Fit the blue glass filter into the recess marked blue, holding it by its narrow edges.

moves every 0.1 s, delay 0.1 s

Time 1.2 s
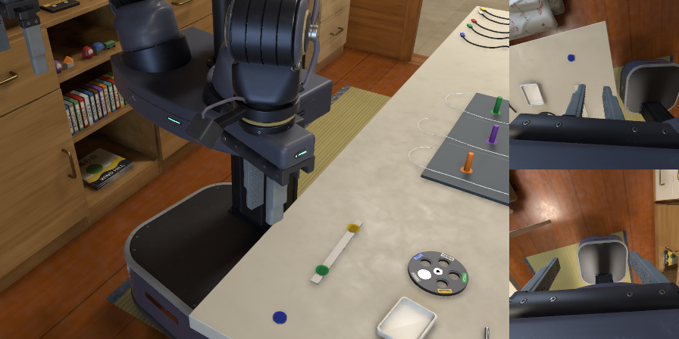C535 R413585442500600500427500569110e408515519 L506608374500600501438499578026e520513446

L512545469499504500500
L508543478499504500500
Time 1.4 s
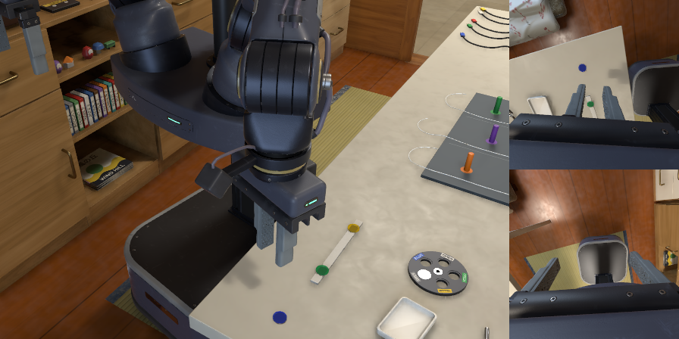C535 R413585442500600500427500569110e408515520 L509617367500600501441499580026e518519437

L504535488
L502526495
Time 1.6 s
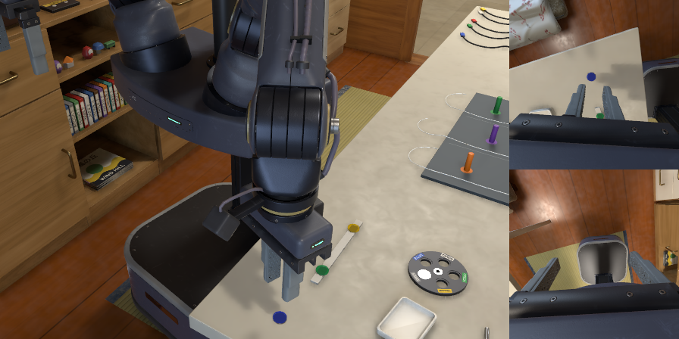C535 R413585442500600500427500569110e408515520 L511626363500600501443499582026e517524430

L501514499
L500505500
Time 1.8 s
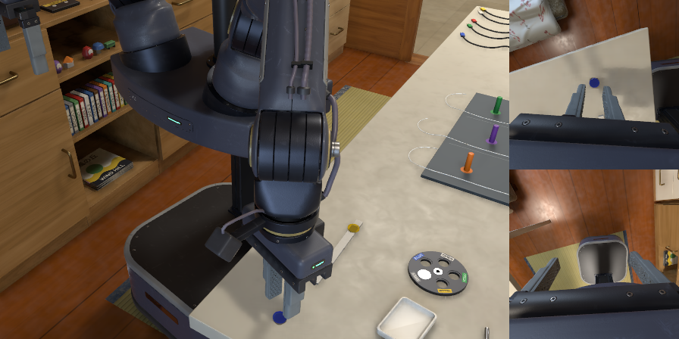C535 R413585442500600500427500569110e408515520 L511632362500600500443500582026e517528426

hold
hold
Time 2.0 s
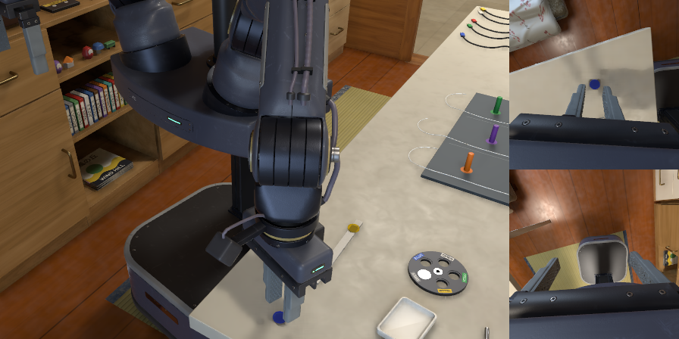C535 R413585442500600500427500569110e408515520 L511632362500600500443500582026e517528426

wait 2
L500499502
L500498502
L500498502
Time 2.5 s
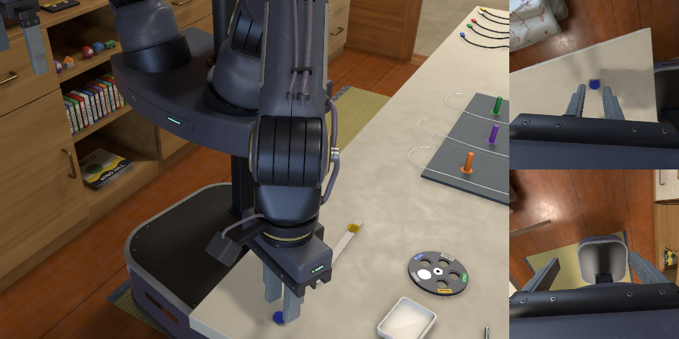C535 R413585442500600500427500569110e408515520 L511632362500600500443500582026e517528426

L500498502
hold
hold
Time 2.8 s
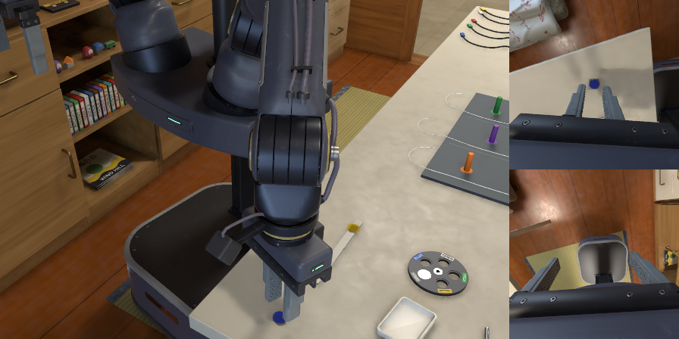C535 R413585442500600500427500569110e408515520 L511632362500600500443500582026e517528426

L500504501
L500508501
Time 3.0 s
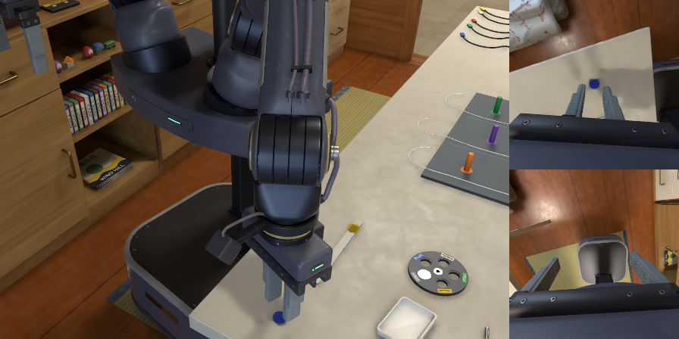C535 R413585442500600500427500569110e408515520 L511632362500600500443500582026e517528426

L500509501
L500507501
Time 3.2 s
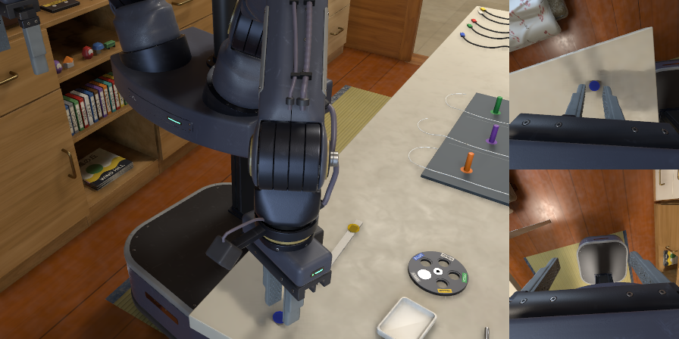C535 R413585442500600500427500569110e408515520 L511634362500600500443500582026e516528425

L500505501
L500503502
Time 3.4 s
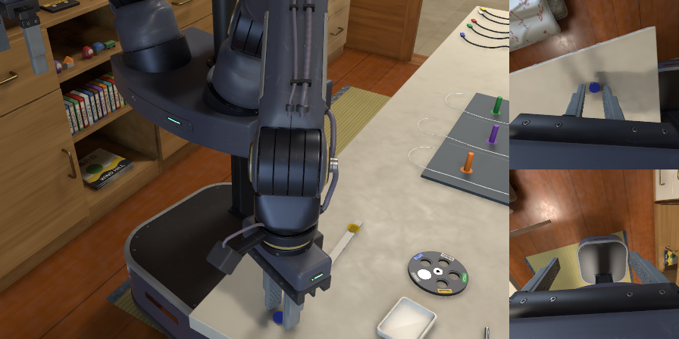C535 R413585442500600500427500569110e408515520 L511636362500600500443500582026e516529424

hold
hold
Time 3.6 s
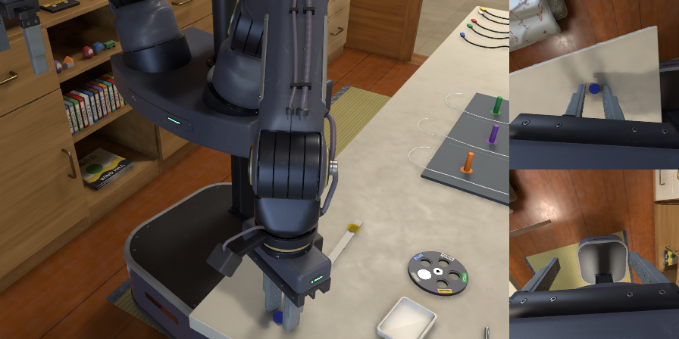C535 R413585442500600500427500569110e408515520 L511636362500600500443500582026e516529424

hold
L500499501
L500500501
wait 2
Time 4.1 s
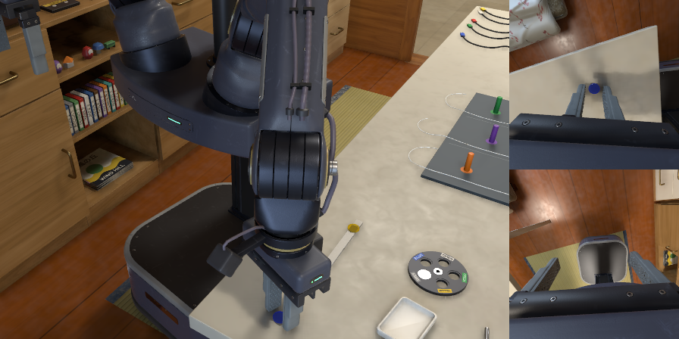C535 R413585442500600500427500569110e408515520 L511636362500600500443500582026e516530424

L500499501
hold
hold
L500500501
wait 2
L500501501500500500496
hold
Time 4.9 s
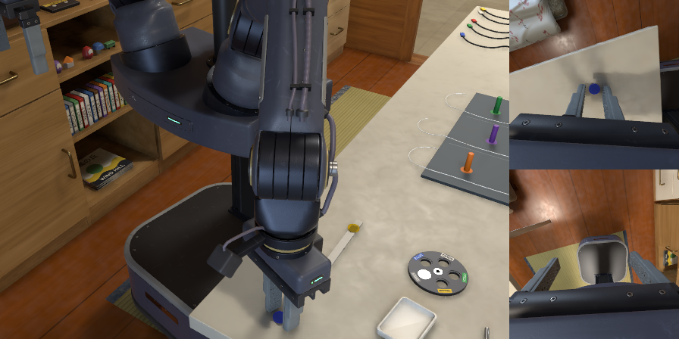C535 R413585442500600500427500569110e408515520 L511637362500600500443500582026e516530424

hold
L500501501500500500496
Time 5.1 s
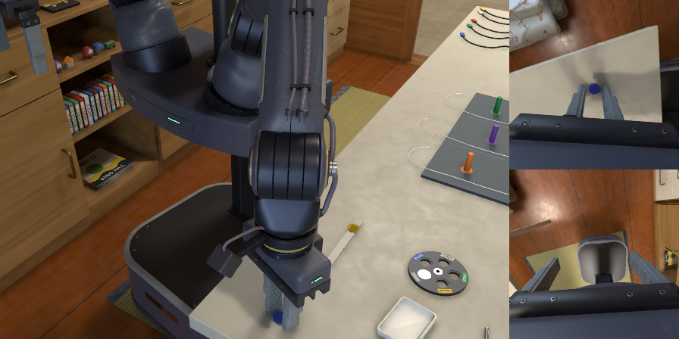C535 R413585442500600500427500569110e408515519 L511637362500600500443500582022e516530424

hold
L500501501500500500496
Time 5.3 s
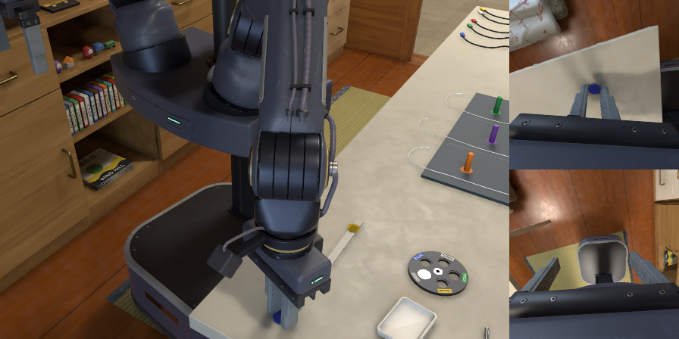C535 R413585442500600500427500569110e408515519 L511637362500600500443500582018e516530424

hold
L500501502500500500496
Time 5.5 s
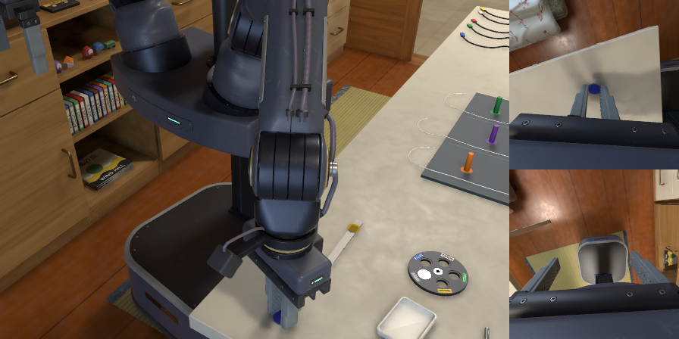C535 R413585442500600500427500569110e408515519 L511637362500600500443500582017e516530424

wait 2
L505493504500501500505
L511485507
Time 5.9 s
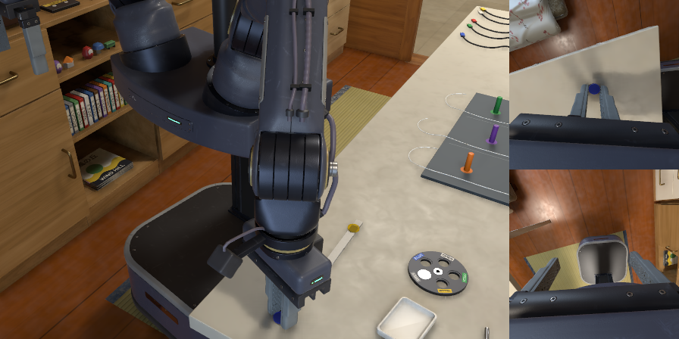C535 R413585442500600500427500569110e408515519 L511637362500600500443500582017e516530424

L523481511500499500500
L533484515
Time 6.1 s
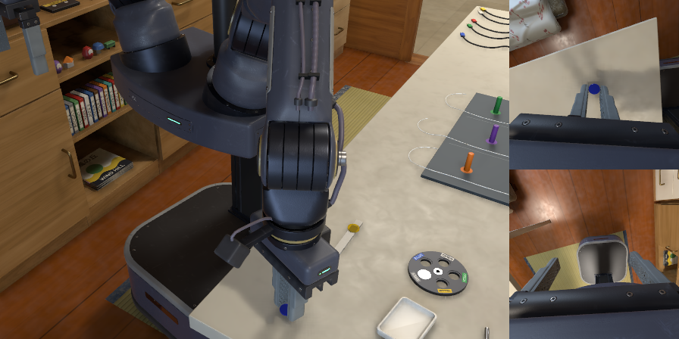C535 R413585442500600500427500569110e408515519 L514633363500600500444500583017e518528426

L540489518500498500500
L541492518
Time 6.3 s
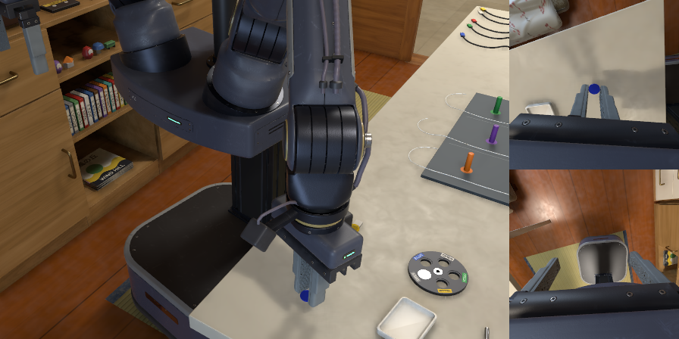C535 R413585442500600500427500569110e408515520 L522630367500600500442500582017e520525429

L541495519500498500500
L540496519500498500500
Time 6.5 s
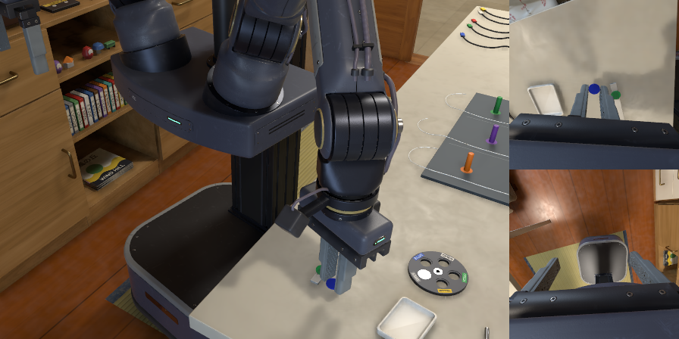C535 R413585442500600500427500569110e408515520 L532629371500600500441500581017e525523433

L542498519500498500500
L540499518500498500500
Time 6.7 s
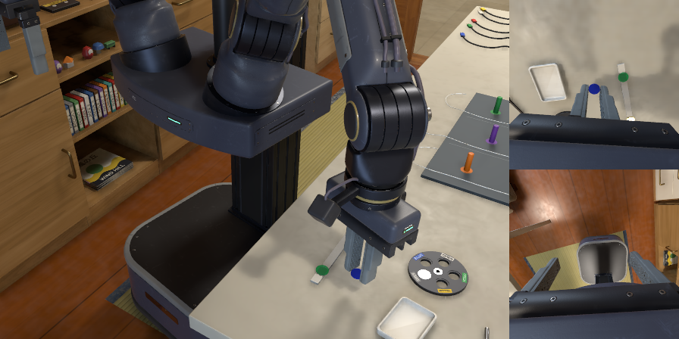C535 R413585442500600500427500569110e408515519 L539629374500600500440500580017e526522435

L541501519
L540502519500498499500
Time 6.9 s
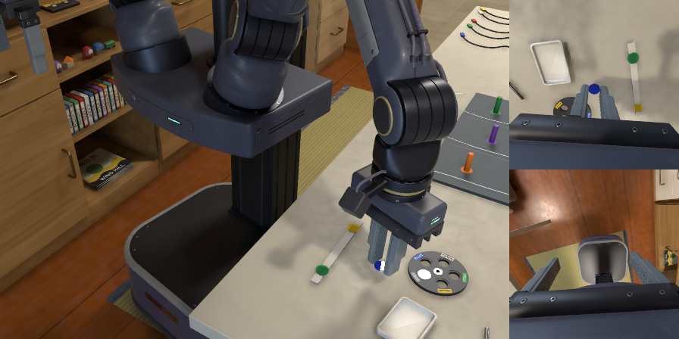C535 R413585442500600500427500569110e408515519 L547629378500600500439500579017e529522436

L537504517
L531506514
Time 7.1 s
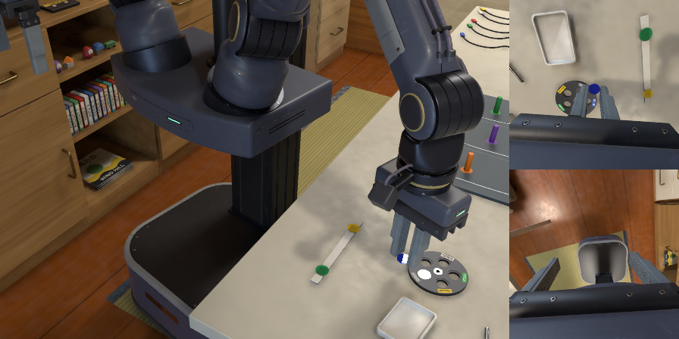C535 R413585442500600500427500569110e408515519 L555630382500600500438500579017e531521438

L522507510500499500500
L512507506
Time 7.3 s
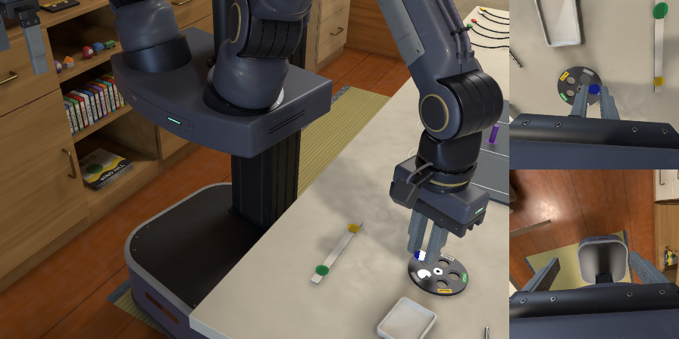C535 R413585442500600500427500569110e408515519 L562631384500600500438500578017e533522438

L505504503
hold
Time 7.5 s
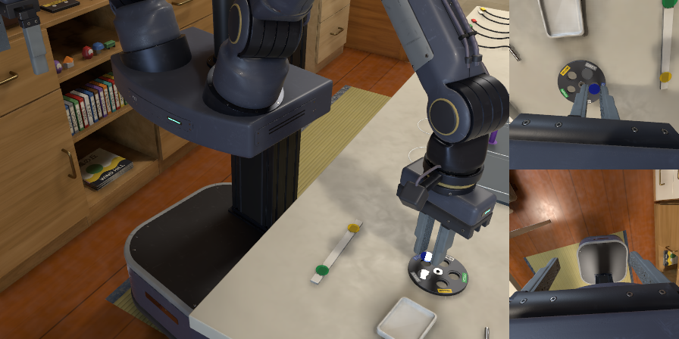C535 R413585442500600500427500569110e408515519 L563633385500600500437500578017e534523437

hold
L500502502
L500505502
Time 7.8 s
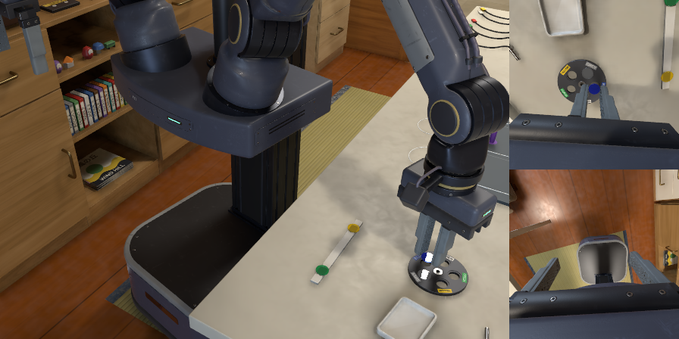C535 R413585442500600500427500569110e408515519 L564633385500600500437500578017e535523437

L500505502
L499503501
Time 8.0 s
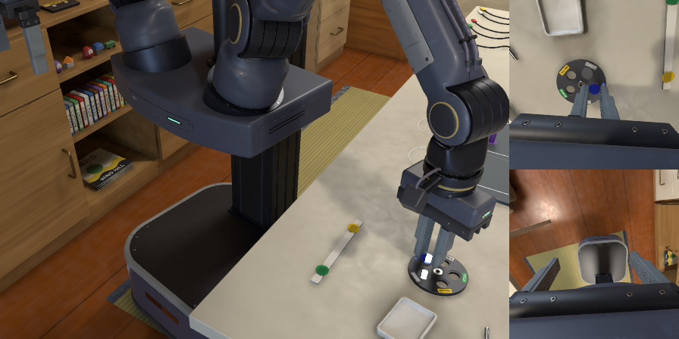C535 R413585442500600500427500569110e408515519 L564634385500600500437500578017e535524437

hold
hold
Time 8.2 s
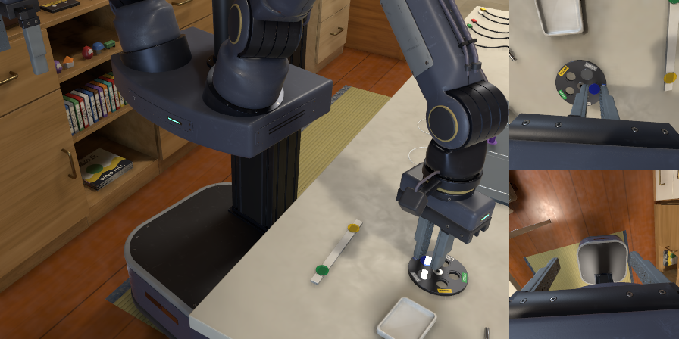C535 R413585442500600500427500569110e408515519 L564635385500600500437500578017e535524436

hold
L500499501499500500510
L500499501499500500507
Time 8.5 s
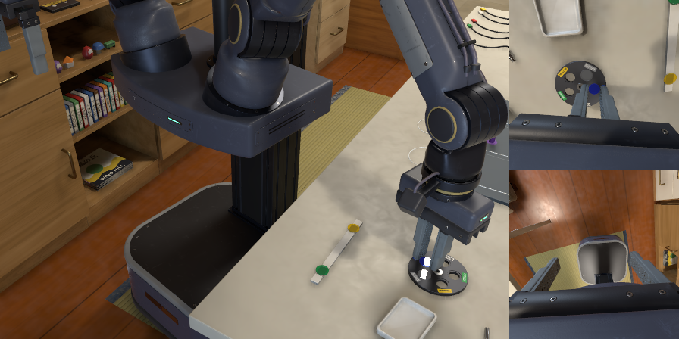C535 R413585442500600500427500569110e408515519 L563635385500600500437500578017e535524436

hold
hold
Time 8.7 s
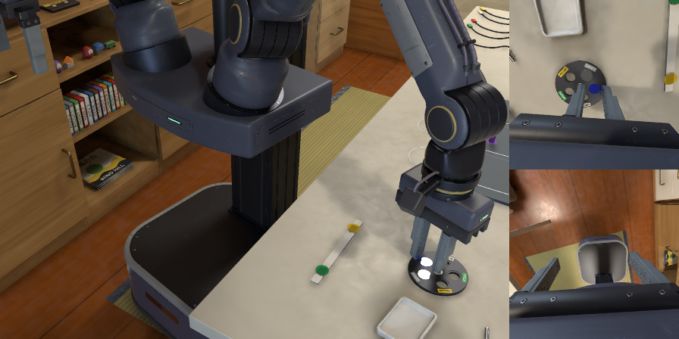C535 R413585442500600500427500569110e408515519 L563635385500600500437500578026e535524436

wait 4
L500496502500500500540
L500492502500500500540
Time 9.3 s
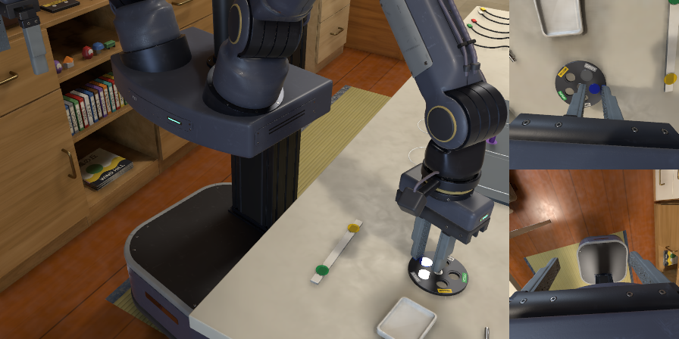C535 R413585442500600500427500569110e408515519 L563635385500600500437500578024e535524437

L500484501500500500540
L500475501500500500539
